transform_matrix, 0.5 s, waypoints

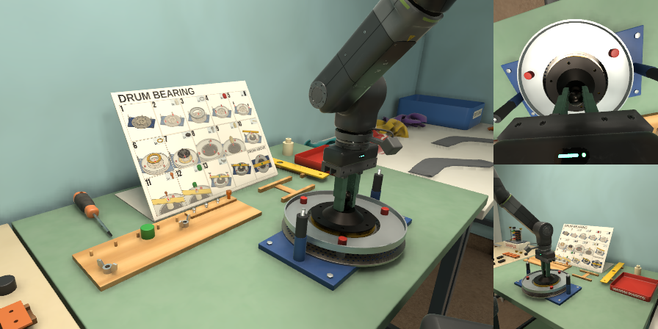R 293 -326 927, 0 0 -100, 63 78 0, 24. Base. Camera 320 348 1239, 24 -91 -34, -96 -27 2
matrix: -0.778 0.628 -0.004 0.293 0.628 0.778 0.003 -0.326 0.005 0.000 -1.000 0.927; gripper: 0.024
base: 0.000 0.000 0.000

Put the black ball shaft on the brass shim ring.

matrix: -0.778 0.628 -0.003 0.292 0.628 0.778 0.003 -0.326 0.005 0.000 -1.000 0.918; gripper: 0.000
